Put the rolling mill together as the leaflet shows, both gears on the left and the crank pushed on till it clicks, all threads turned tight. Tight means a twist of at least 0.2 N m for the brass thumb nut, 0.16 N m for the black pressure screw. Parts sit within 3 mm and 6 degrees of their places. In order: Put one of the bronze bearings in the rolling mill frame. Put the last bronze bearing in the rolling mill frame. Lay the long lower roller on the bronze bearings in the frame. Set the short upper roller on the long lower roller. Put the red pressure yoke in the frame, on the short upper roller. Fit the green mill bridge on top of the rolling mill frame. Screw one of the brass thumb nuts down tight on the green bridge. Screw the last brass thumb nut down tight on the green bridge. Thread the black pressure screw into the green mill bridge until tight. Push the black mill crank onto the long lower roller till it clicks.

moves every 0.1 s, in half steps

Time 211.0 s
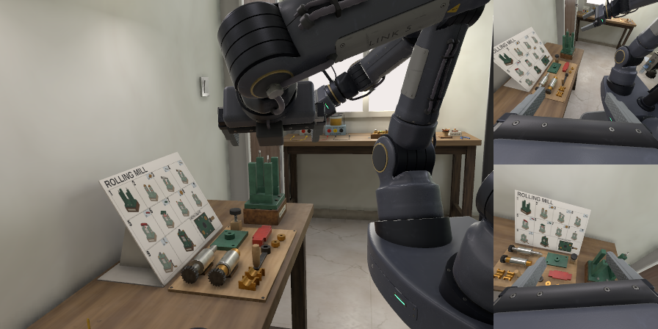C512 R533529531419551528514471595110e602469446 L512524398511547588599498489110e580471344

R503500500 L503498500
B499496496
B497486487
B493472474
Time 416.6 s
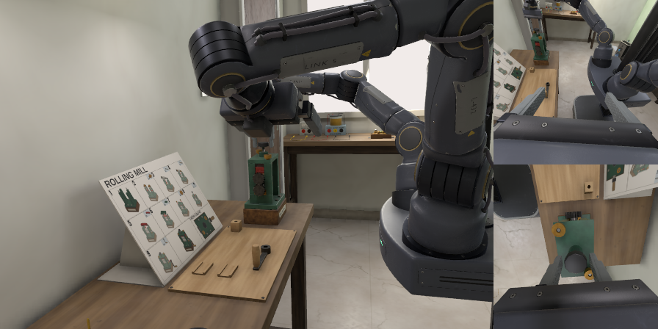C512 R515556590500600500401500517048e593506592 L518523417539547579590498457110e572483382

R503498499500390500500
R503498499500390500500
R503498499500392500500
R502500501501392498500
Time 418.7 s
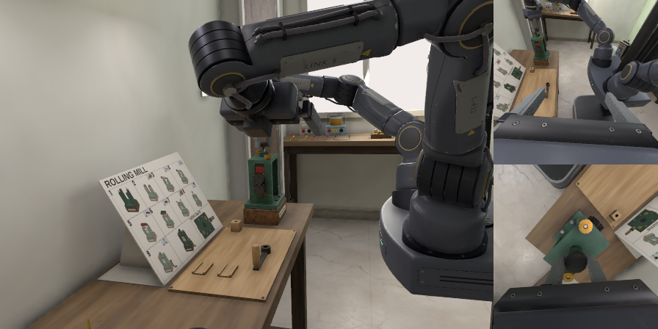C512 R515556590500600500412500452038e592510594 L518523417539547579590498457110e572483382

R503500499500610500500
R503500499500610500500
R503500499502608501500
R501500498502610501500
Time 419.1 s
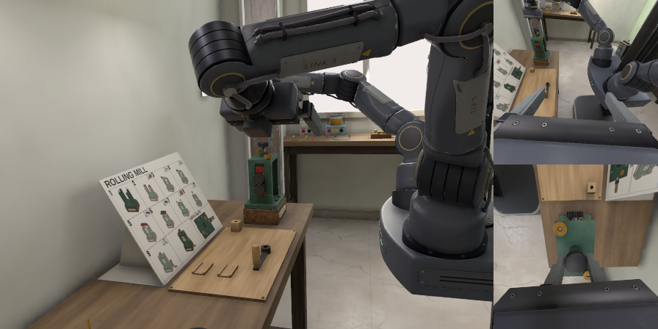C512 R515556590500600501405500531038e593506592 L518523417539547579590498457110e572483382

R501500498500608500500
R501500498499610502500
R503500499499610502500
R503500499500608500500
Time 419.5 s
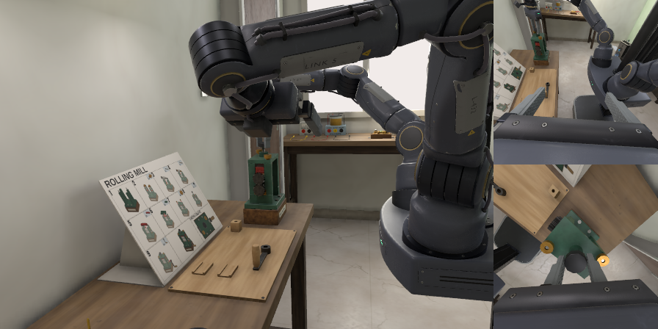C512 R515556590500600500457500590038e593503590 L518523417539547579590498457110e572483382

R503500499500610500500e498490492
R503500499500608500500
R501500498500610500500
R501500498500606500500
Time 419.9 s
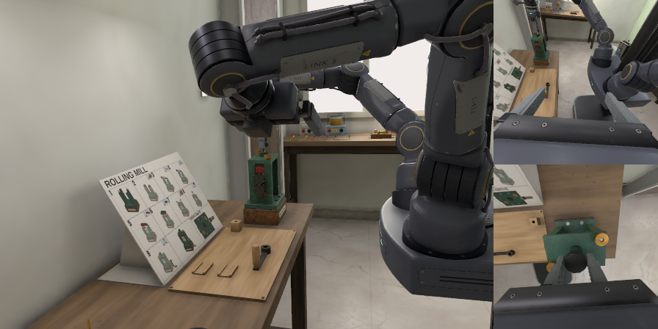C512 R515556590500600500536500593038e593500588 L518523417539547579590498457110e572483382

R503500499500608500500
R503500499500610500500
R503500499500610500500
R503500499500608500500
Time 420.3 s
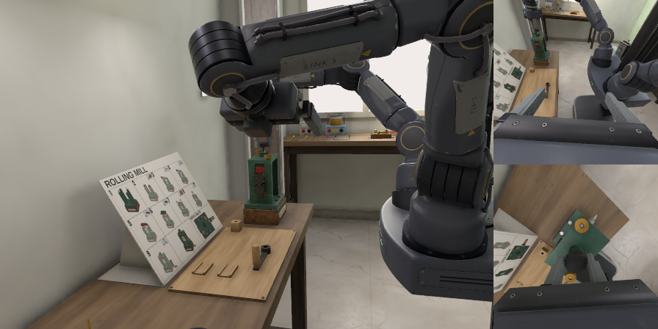C512 R515556590500600500592500539038e593496585 L518523417539547579590498457110e572483382

R503500499500606500500
R503500499500610500500
R501500498500608500500
R503500499500610500500
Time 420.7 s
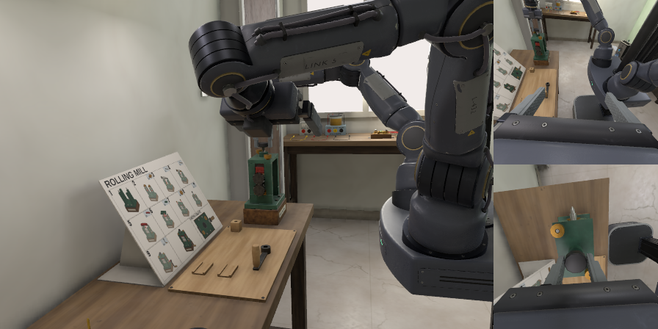C512 R515556590500600500592500460038e593493581 L518523417539547579590498457110e572483382

R503500499500610500500e496494491
R503500499500608500500
R503500499500604500500
R503500499500574500500
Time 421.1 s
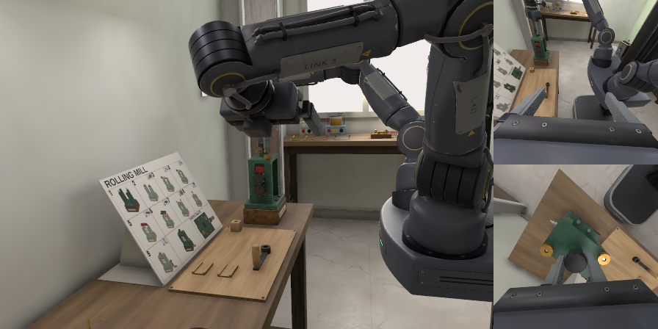C512 R515556590500600500538500408038e592491579 L518523417539547579590498457110e572483382

hold
R503500499500506500500
hold
hold
R503500499500498500510
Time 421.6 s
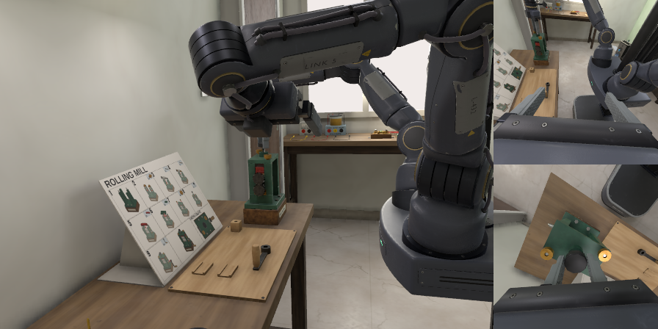C512 R515556590500600500532500405038e592490578 L518523417539547579590498457110e572483382

hold
R503500499500500500500
hold
R502498501500498500500
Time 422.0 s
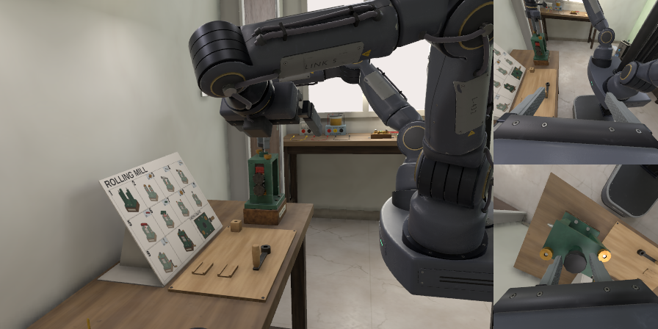C512 R515557589500600500532500405048e592490578 L518523417539547579590498457110e572483382

R502498501500466500500
R500498500500424500500
R502500501500402500500
R502500501500396500500
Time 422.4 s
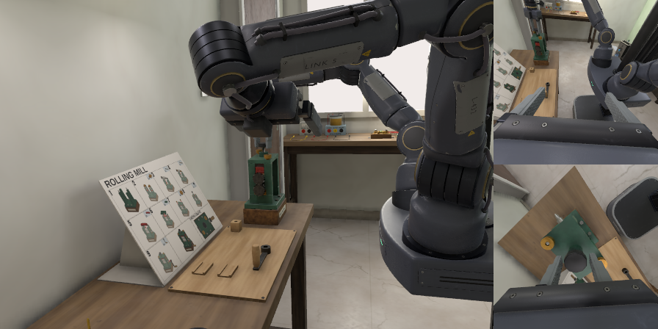C512 R514557590500600500571500430048e592492580 L518523417539547580590498457110e572483382

R503498499500396500500
R503498499500398500500
R503498499500396500500
R503498499500394500500
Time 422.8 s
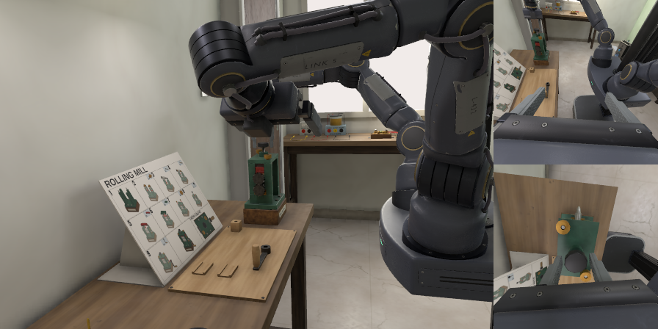C512 R515556589500600500600500500048e593494583 L518523417539547580590498457110e572483382

R502500501500398500500
R502500501500398500500
R502498501500394500500e501520519
R503498499500398500500
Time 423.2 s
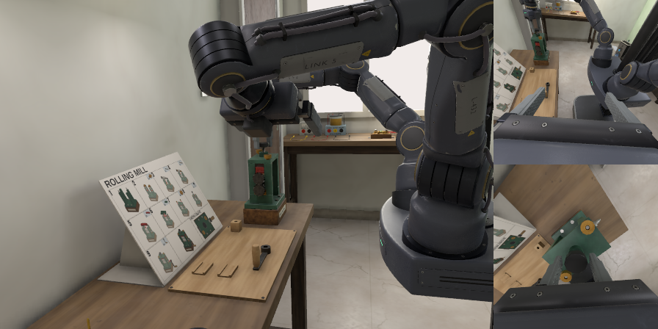C512 R515556590501600500572499569048e593498586 L518523417539547580590498457110e572483382

R503500499500396500500
R503500499500396500500
R502500501500394500500
R502498501500396500500
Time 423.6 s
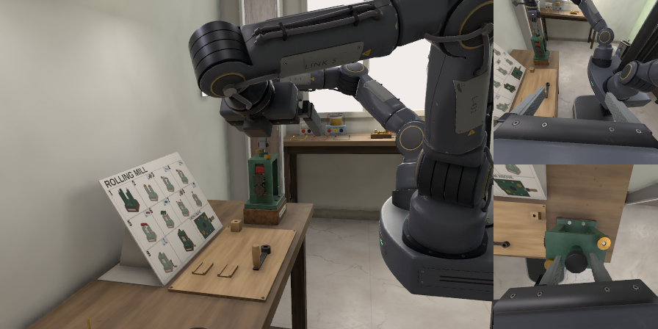C512 R515557590500600501503499600048e593501588 L518523417539547580590498457110e572483382

R503498499500396500500
R503498499500396500500
R503500499498396499500
R502498501500396500500
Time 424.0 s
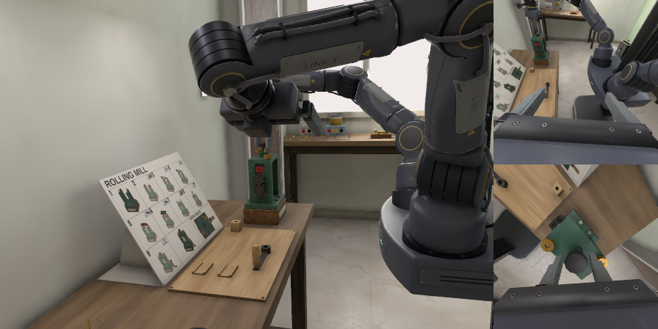C512 R515556590500600500433500574048e593504591 L518523417539547579590498457110e572483382

R502498501500394500500
R503500499500396500500
R503500499500396500500
R503498499500396500500
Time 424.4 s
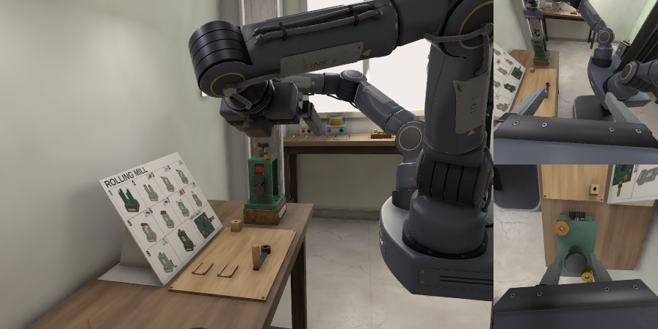C512 R515557590500600500400500505048e593507593 L518523417539547579590498457110e572483382

R503498499500398500500e491524511
R502500501500400500500
R502500501500432500500
R501498498500472500500
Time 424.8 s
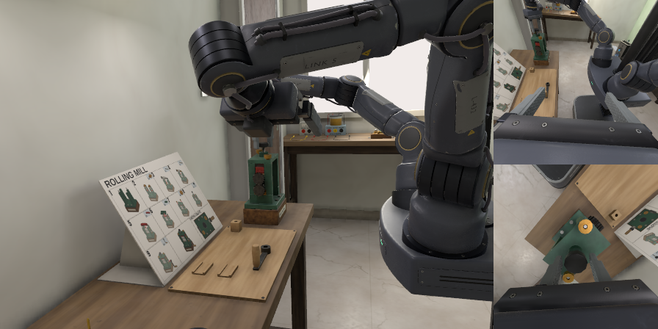C512 R515557590500600500419500442048e592511594 L518523417539547579590498457110e572483382

R503498499
R503498499500500500487
hold
hold
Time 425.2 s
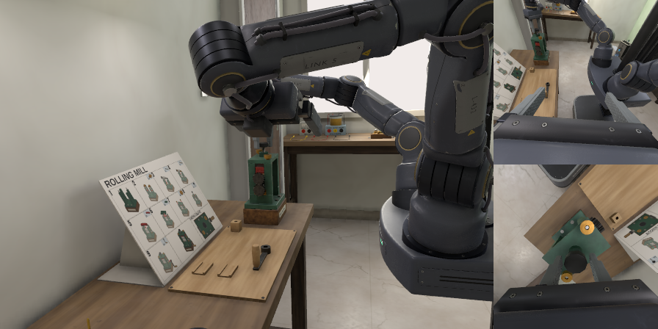C512 R515556590500600500420500440047e592511594 L518523417539547579590498457110e572483382

hold
hold
R502500501500500500495
R502500501500504500500
R502500501500538500500
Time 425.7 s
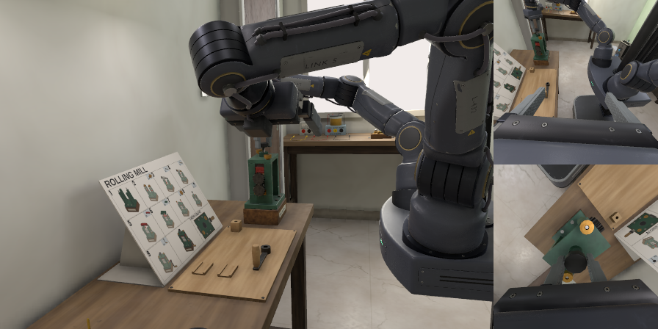C512 R515556590500600500418500443038e592511594 L518523417539547579590498457110e572483382

R502500501500578500500
R502500501500602500500
R502500501500608500500
R502500501500610500500
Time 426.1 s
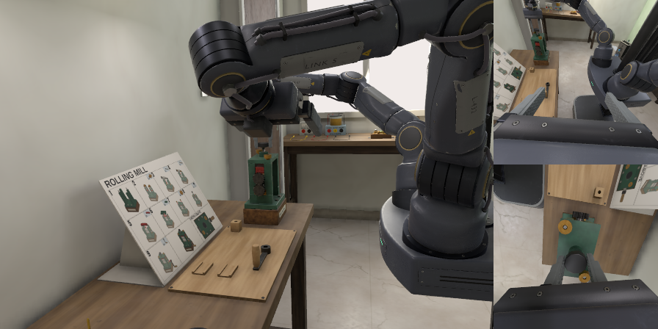C512 R515556590500600500401500514038e593508593 L518523417539547580590498457110e572483382

R502500501500608500500
R503500499501608498500
R503500499501608498500
R503500499500608500500
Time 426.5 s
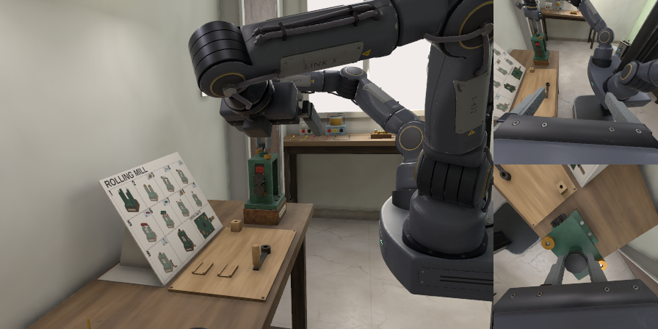C512 R515557590500600500441500581038e593504590 L518523417539547579590498457110e572483382

R503500499500610500500
R503500499500608500500
R503500499500606500500e498492492
R503500499500608500500
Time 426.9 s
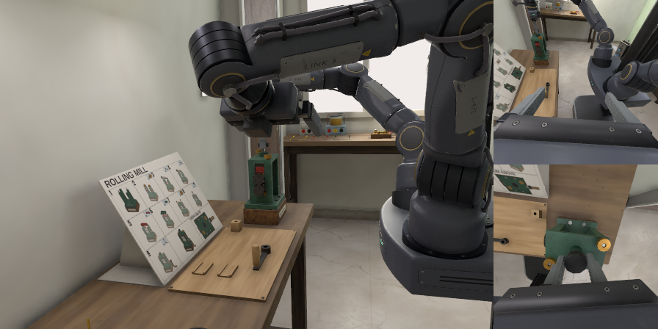C512 R515557590500600500518500598038e593501588 L518523417539547579590498457110e572483382

R503500499500608500500
R503500499500608500500
R503500499500610500500
R503500499500610500500
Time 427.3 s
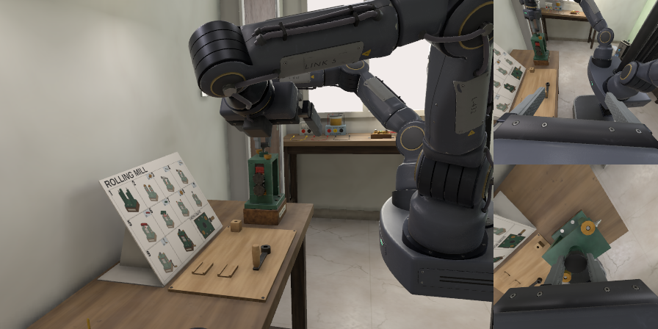C512 R515557590500600500583500555038e593497586 L518523417539547579590498457110e572483382

R503500499500608500500
R503500499500598500500
R501500498500588500500
R501500498500572500500
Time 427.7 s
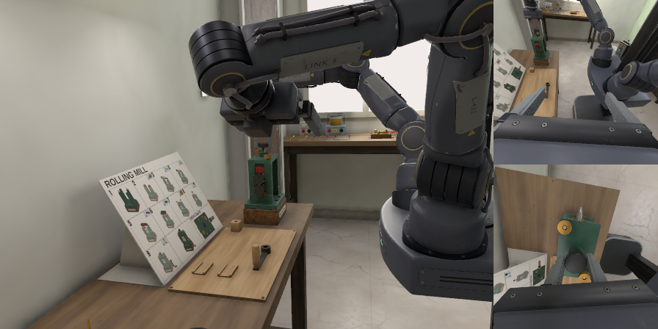C512 R515557590500600500599500490038e593494583 L518523417539547579590498457110e572483382

R501500498500560500500
R501500498500540500500
hold
hold
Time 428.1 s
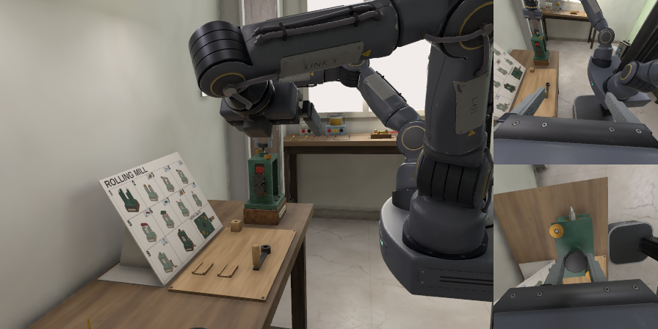C512 R515557589500600500595500468038e592493581 L518523417539547579590498457110e572483382

R502500501500508500500
R502500501500514500500
R502500501500516500500
R502500501499516502500
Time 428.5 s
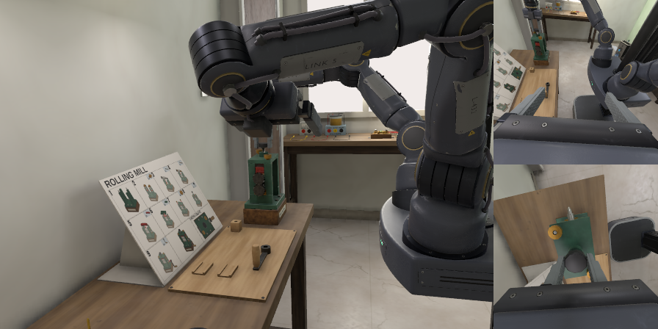C512 R515557589501600500592499460038e592493581 L518523417539547580590498457110e572483382

hold
R502500501500506500500
hold
hold
R503500499500504500510
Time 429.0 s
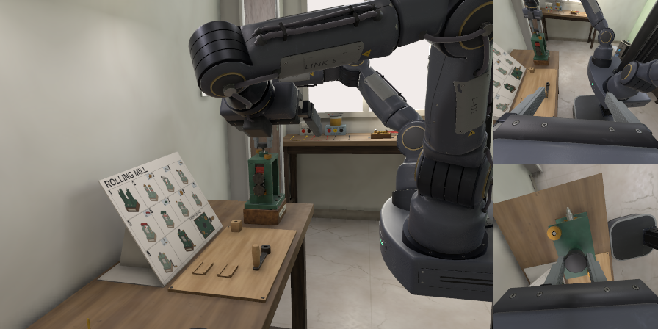C512 R515557590500600500591500458038e592493581 L518523417539547580590498457110e572483382

hold
hold
hold
hold
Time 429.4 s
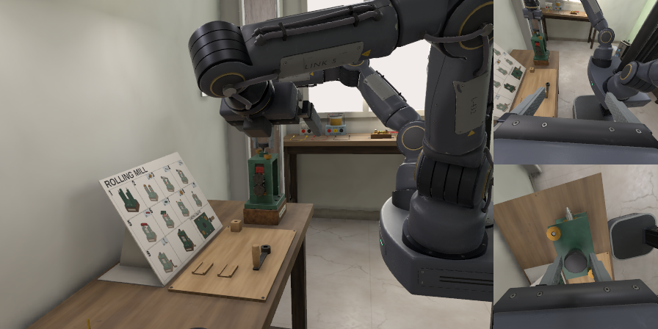C512 R515557589501600500590499457048e592493581 L518523417539547579590498457110e572483382

hold
R502488501
R502470501
R503454499500498500500
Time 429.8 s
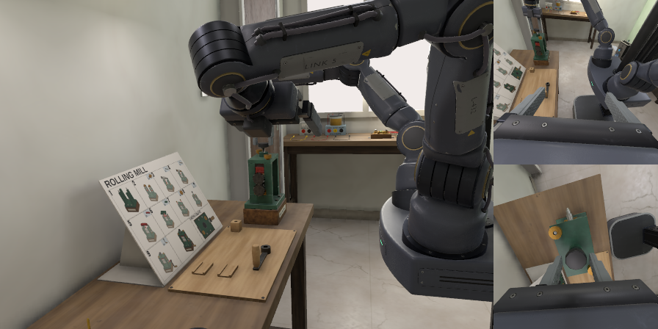C512 R515553590501600500590499456048e592492581 L518523417539547579590498457110e572483382

R503444495
R503448488499488502491
R503464479495474501500
R503484472493464500500
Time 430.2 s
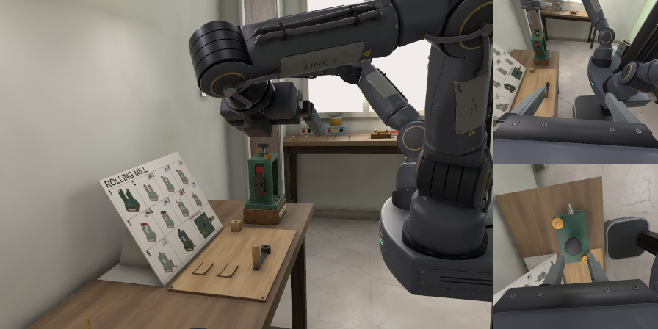C512 R515544586500600498595499468039e593490579 L518523417539547579590498457110e572483382

R502498469493462500500
R504506465493462500500
R504510465493462500500e500510512
R504514465492460502500
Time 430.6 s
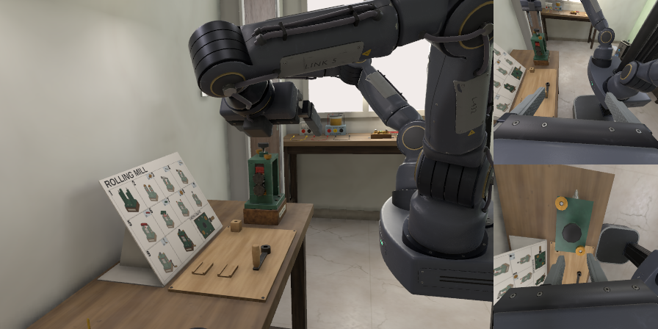C512 R515545579501600492600499497039e593491580 L518523417539547580590498457110e572483382

R503516467494462503500
R502516469492462505500
R502516469492462505500
R504518470491462504500
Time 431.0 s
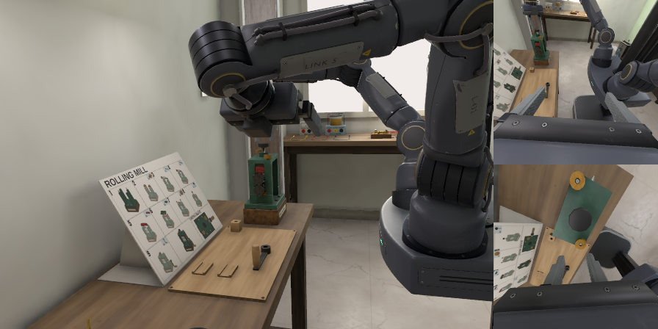C512 R515549572501599488597502526039e593493582 L518523417539547580590498457110e572483382

R505518468492462505500
R504520470492462505500
R504520470492462505500
R503520472491462507500
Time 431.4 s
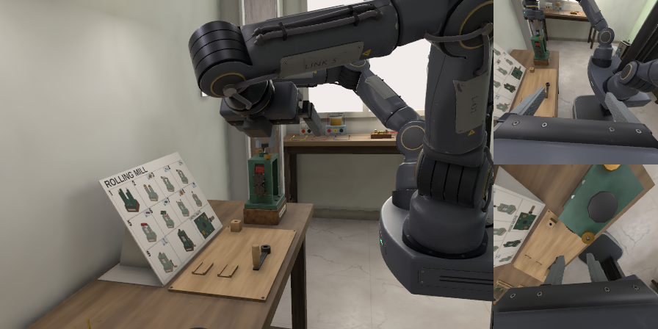C512 R515554565502598482585508552039e592495584 L518523417539547579590498457110e572483382

R504518470491462507500
R503518472491462507500
R501520470493462508500
R503522472492462509500
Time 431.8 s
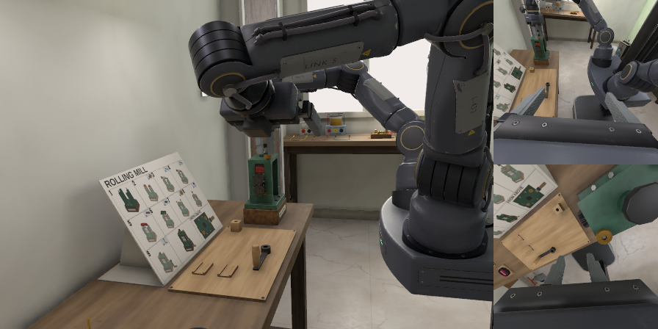C512 R515558559503597477567515573039e591498586 L518523417539547579590498457110e572483382

R503520472490462508500
R505520473490464508500
R503522472492464509500
R503522472491462511500
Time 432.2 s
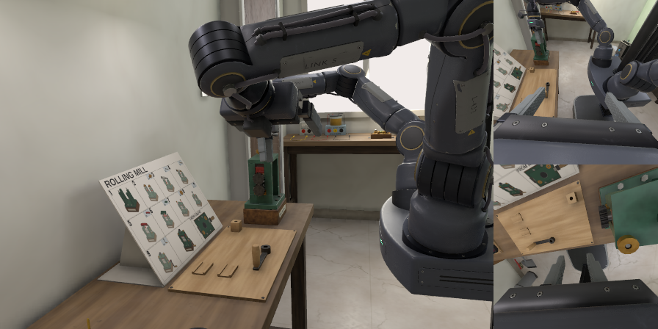C512 R516563553503596472542524587039e590502588 L518523417539547579590498457110e572483382

R503520472491462511500
R504522474491464511500
R504522474493464512500
R504522474493464512500
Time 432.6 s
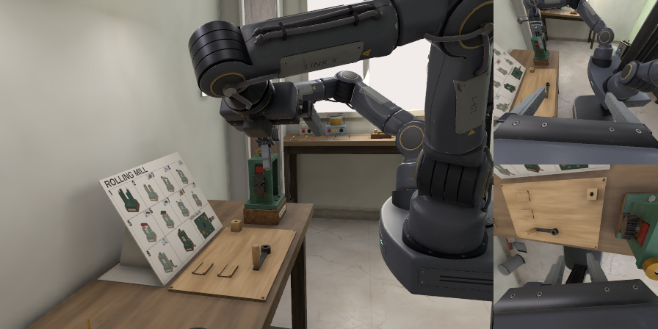C512 R516568547504594467515532594039e588507590 L518523417539547579590498457110e572483382

R502522473490464513500
R504524474490464513500
R504524474492464514500e490536513
R504522474492464514500
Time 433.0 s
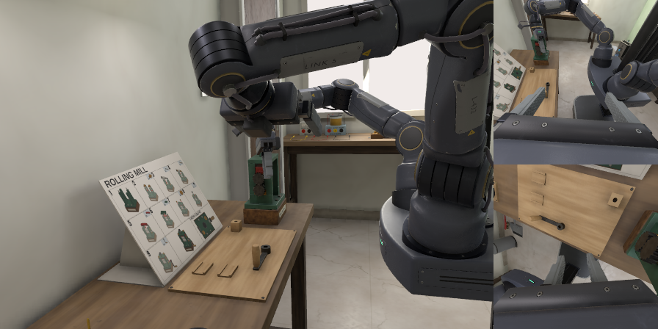C512 R516573541504592462486538591039e586513593 L518523417539547580590498457110e572483382

R504522474492466514500
R502522473491466516500
R504524474491466516500
R504524474491464516500
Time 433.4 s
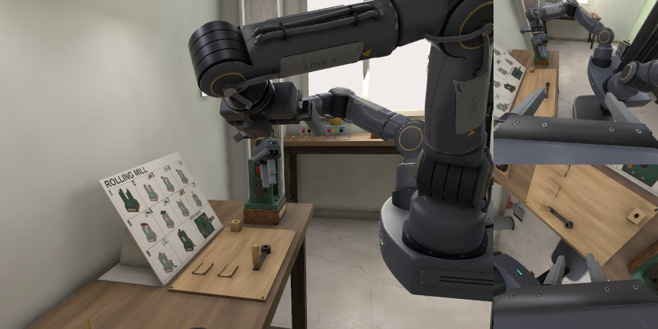C512 R516579536505590457458541581039e584520595 L518523417539547579590498457110e572483382

R503524476491464516500
R503524476491466516500
R503524476490468517500
R503524476492468518500
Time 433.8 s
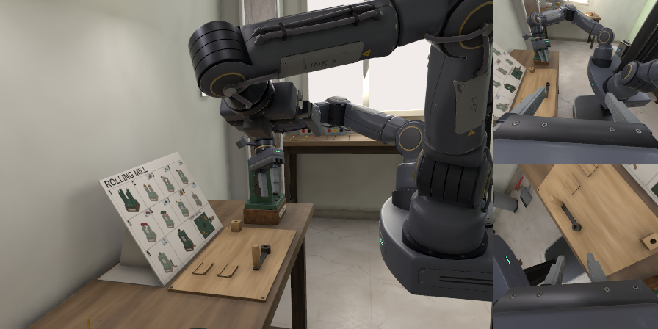C512 R516584530505588452435539565039e582528596 L518523417539547579590498457110e572483382

R502524478492466518500
R501524475492466518500
R500524477491468520500
R500524477491466520500
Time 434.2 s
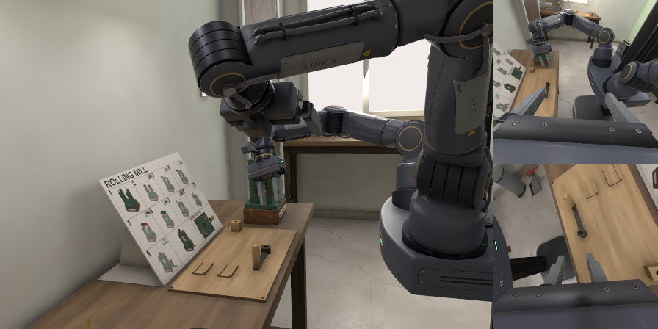C512 R516590525506585448416532543039e580535596 L518523417539547580590498457110e572483382

R499526478491466520500
R499526478491468520500
R496526479491468520500
R495526481491468520500
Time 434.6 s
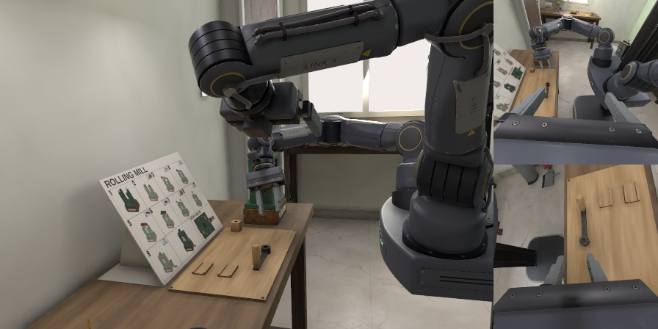C512 R515596520507583444404521519039e578544596 L518523417539547579590498457110e572483382

R493526480491470520500
R491526483491470523500
R488526486490468524500
R484526491492474518500
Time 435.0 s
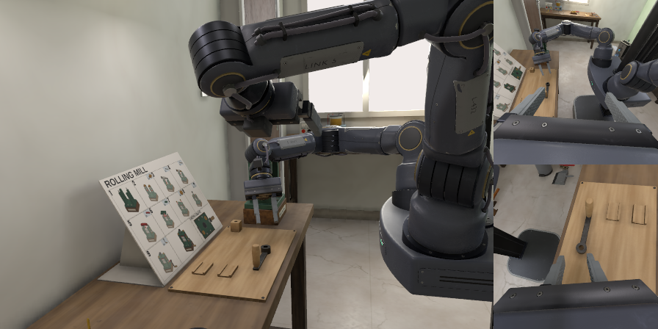C512 R513602517507579440400505495039e575552594 L518523417539547580590498457110e572483382

R483524497496484511500
R487516499499492506500
R495506501499498502500
hold
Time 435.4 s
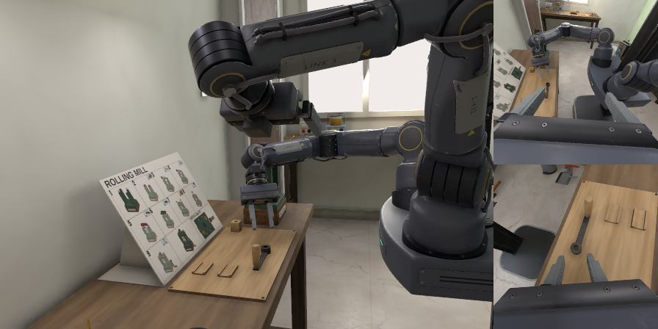C512 R510605517507579439401501490039e573556592 L518523417539547580590498457110e572483382

hold
hold
hold
R502510492
R504522481501500503500
